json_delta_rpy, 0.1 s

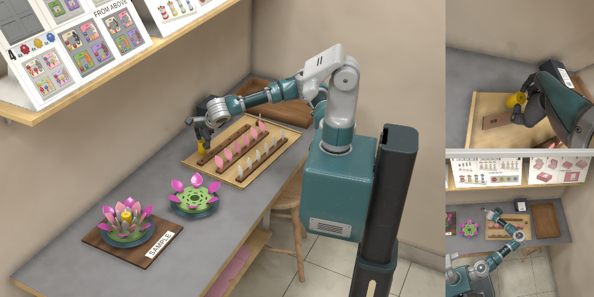R 556 -418 47, 2 1 -100, 68 -74 0, 17, tips 17 24 107, 17 67 108, 7 45 63, -10 43 56, -22 42 51. Base. Camera -10 1113 1125, 25 -79 -56, -95 -30 0

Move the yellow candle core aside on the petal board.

{"arm": {"grip": 0.24, "thumb": {"thumb_x": -1.0, "thumb_y": -4.8, "thumb_z": 0.1}, "index": {"index_x": -1.0, "index_y": 5.8, "index_z": 0.0}, "middle": {"middle_x": 0.0, "middle_y": 0.0, "middle_z": 2.1}}}
